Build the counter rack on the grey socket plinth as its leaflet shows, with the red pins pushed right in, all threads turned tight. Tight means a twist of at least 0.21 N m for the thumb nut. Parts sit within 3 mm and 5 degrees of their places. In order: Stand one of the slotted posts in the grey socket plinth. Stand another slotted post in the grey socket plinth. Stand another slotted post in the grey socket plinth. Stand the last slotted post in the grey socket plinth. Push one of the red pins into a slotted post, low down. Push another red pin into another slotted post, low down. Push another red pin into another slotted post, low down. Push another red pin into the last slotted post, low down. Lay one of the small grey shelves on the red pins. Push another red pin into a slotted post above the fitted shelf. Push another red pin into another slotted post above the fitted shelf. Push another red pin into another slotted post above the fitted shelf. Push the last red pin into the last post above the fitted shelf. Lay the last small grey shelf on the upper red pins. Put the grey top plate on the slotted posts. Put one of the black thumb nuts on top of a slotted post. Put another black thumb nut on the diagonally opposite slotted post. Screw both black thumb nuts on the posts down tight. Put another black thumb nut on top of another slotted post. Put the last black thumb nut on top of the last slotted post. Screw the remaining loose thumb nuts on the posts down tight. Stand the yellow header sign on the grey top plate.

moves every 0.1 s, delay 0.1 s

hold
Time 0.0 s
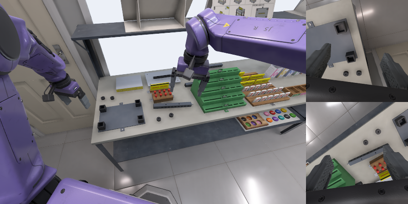C549 R527586335500600500403500523094e578525268 L406614342500600500403500523094e443512283 E513549

E491490
E469466
E444438
E428420
E433425
hold
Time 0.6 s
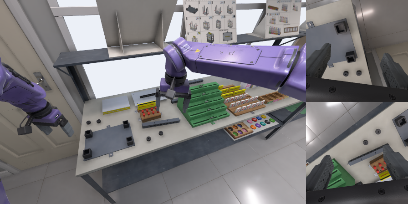C538 R509590337500600500400500507094e570529279 L389618324500600500400500506094e435516272 E503539

hold
hold
hold
hold
hold
hold
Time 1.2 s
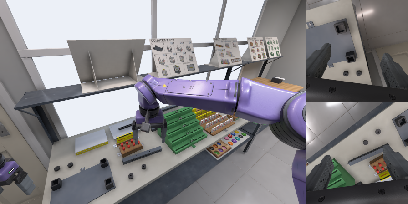C528 R492593337500600500400500491094e562533289 L375622305500600500400500491094e429520261 E494529

hold
L504502500499500499500
L512506501497500497500e496501501
L524511502495501493500e492501501
L537515503492501490500e487502501
L550517503489502487500e483503502
L561517502486503485500e479505503
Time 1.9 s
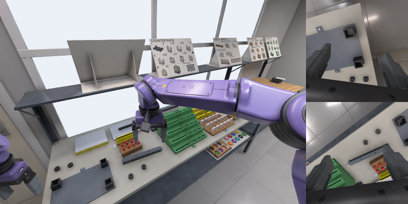C528 R492594337500600500400500491094e562533289 L383626306508600494401507492094e427520262 E494529

L570514500484504485500e476506503
L576509498482505486500e472507502
L578501496481507488500e469509502
L577491495481508490500e467510501
L573480495483510494500e465512500
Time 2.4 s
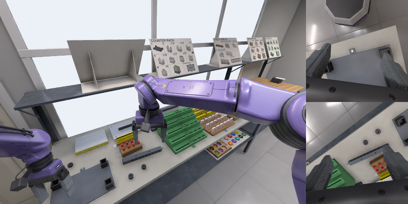C528 R492594337500600500400500491094e562533289 L412630305525592469403524494094e417523263 E494529

L565470496487510498500e464513498
L556462499492511502500e464514496
L545455502497509506500e464515495
L535449506503507509500e465516494
L524444511509504511500e466516492
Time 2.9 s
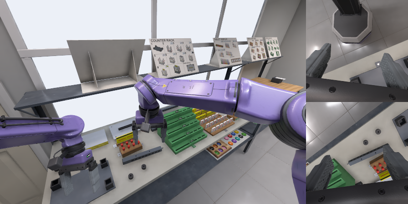C528 R492594337500600500400500491094e562533289 L437617304518586453403523505094e404527262 E494529

L515442514514501511500e468516491
L506441516518497511500e470516490
L500441516520494510500e473516489
L494442515521491508500e475515489
L491446514521490506500e479514490
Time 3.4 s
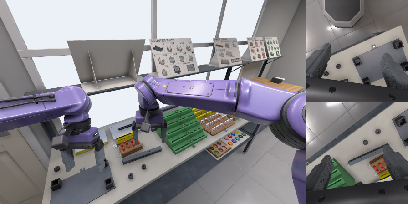C528 R492594337500600500400500491094e562533289 L442593310504596473400506506094e391533258 E494529

L489452512519489505500e482512491
L489461509516490503500e486510492
L490470507512491502500e490507494
L493480504508494501500e493505496
L496489502505497501500
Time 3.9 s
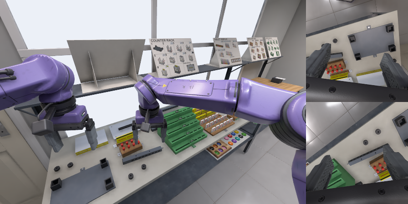C528 R492593337500600500400500491094e562533289 L438576314501600497400500493094e384538254 E494529

hold
hold
L500499500
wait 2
L500500500 B500500498
B500500491
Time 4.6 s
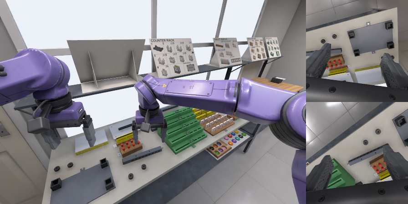C528 R492593337500600500400500491094e562533289 L437574315500600500400500491094e383539254 E494529

B500500480
B500500467
R502500500 L502500501 B500500455
R503500500 B500500444
L502500501 B500500435
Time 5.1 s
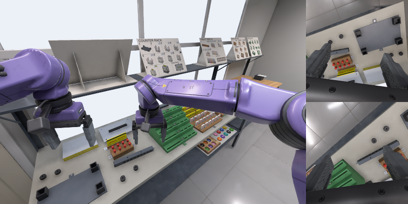C528 R493593337500600500400500491094e560533291 L437574315500600500400500491094e382539251 E494529

L502500500 B500500427
B500500421
B500500417
R501500500 B500500416
B500500415
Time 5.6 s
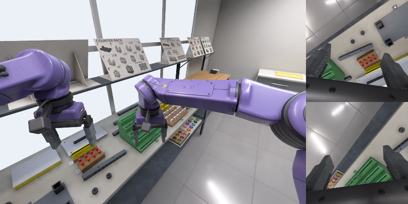C528 R493594337500600500400500491094e560533291 L437574315500600500400500491094e382539250 E494529

B500500417
B500500421
B500500427
R500499499 B500500434
B500500443
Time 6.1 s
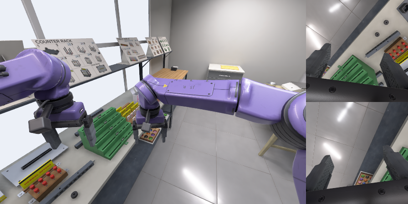C529 R493594337500600500400500491094e560533291 L437574315500600500400500491094e382539251 E494529

B500500454
R499500499 B500500466
R498500500 L498500499 B500500478
hold
R497500500 B505500498
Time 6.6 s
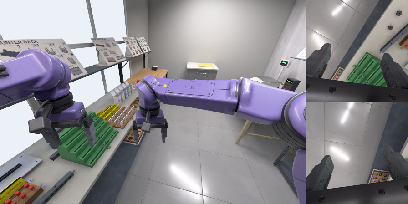C528 R493593337500600500400500491094e561533290 L437574315500600500400500491094e383539253 E494529

B513500501
R499500501 L499500501 B524500501
B533500501
B542500501
B550500501
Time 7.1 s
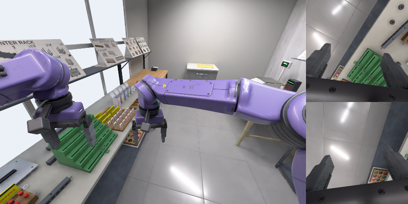C528 R492593337500600500400500491094e562533288 L437574315500600500400500491094e383539252 E494529

B558500502
B564500502
B569500502
B573500501
B575500501
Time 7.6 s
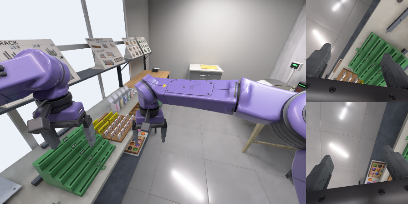C528 R492593337500600500400500491094e562533286 L437574315500600500400500491094e383539250 E494529

B575500502
B574500502
B572500502
B569500501
B564500501
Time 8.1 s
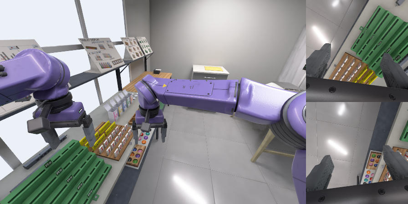C529 R493593337500600500400500491094e562533286 L437574315500600500400500491094e383539250 E494529

B558500501
B551500501
B543500501
B533500501
B523500501
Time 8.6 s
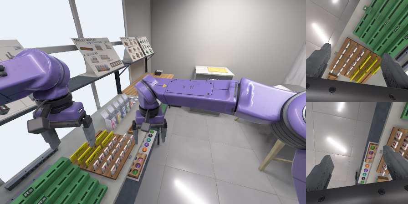C529 R493594337500600500400500491094e562533287 L437574315500600500400500491094e383539251 E494529

B513500500
B507500503
B509500513
B518501529
R498501502 B529501545
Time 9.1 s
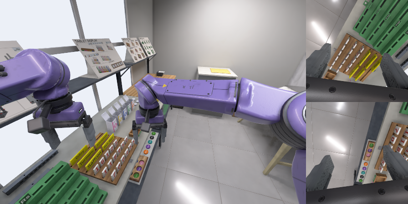C528 R492593337500600501400500491094e562533289 L437573315500600500400500491094e383539255 E494529

L496503505 B538502558
L496503504499499500500 B545503568
R498501501 B549504576
R498499498 B550504576
L499499498 B547503572
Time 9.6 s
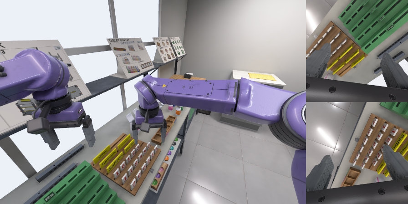C529 R492594337500600500400500491094e563533285 L436574314500600500400500491094e384539253 E494529

B543503564
B536502555
B527502542
R501499498 L501499498 B516501524
L502498497
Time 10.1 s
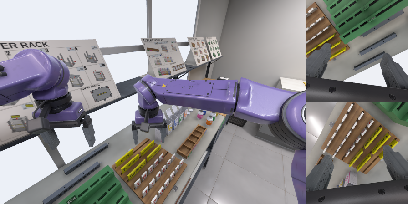C529 R492594337500600500400500491094e563533287 L436574314500600499400500491094e384539252 E494529

R503498497 L504498497
hold
hold
hold
R499501501
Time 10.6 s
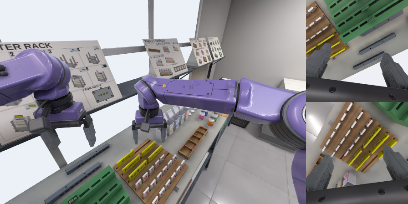C528 R492593337500600500400500491094e561533290 L437574315500600500400500490094e383538254 E494529

L499500500
hold
hold
hold
hold
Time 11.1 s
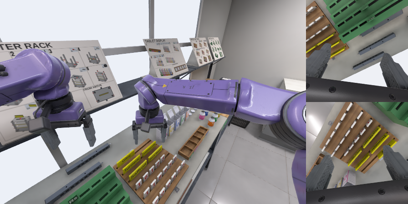C528 R492593337500600500400500491094e561533290 L437574315500600500400500490094e383538254 E494529

hold
hold
E502505
E512526
E527555
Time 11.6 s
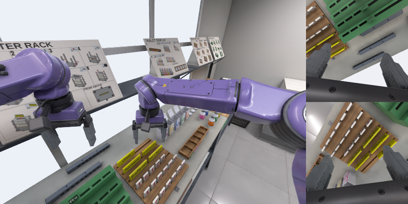C529 R493593337500600500400500492094e562533289 L437574315500600500400500491094e383538254 E495529

E540580
E543586
E534568
hold
hold
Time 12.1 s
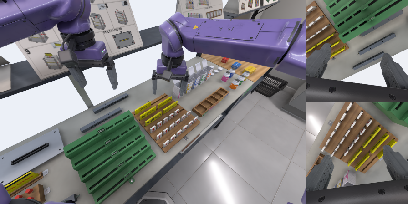C549 R512586338500600500400500509094e572525279 L453566326500600500400500508094e390531276 E505549

hold
hold
hold
hold
L500501500500499500460
L500505502501495502460
